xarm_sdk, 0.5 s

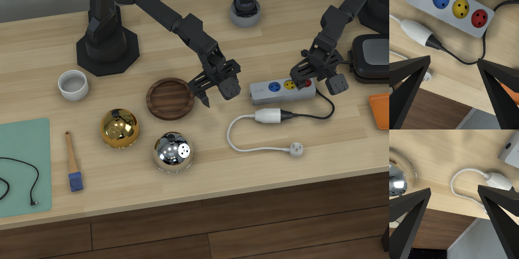R 413 -155 994, 15 10 -98, -39 92 3, 66. L 410 107 1001, -7 -9 -99, -35 94 -6, 66. Camera 1440 -293 2523, -52 3 -85, 14 99 -5
right.set_servo_cartesian([412.9, -155.0, 994.0, 178.1, 10.3, -157.4])
right.set_gripper_position(850)
left.set_servo_cartesian([409.9, 107.4, 1001.0, -176.4, -5.4, -160.1])
left.set_gripper_position(850)

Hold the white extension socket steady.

right.set_servo_cartesian([414.7, -103.4, 978.3, 176.2, 19.5, -139.8])
left.set_servo_cartesian([421.9, 95.7, 982.2, -174.1, -10.9, -143.0])
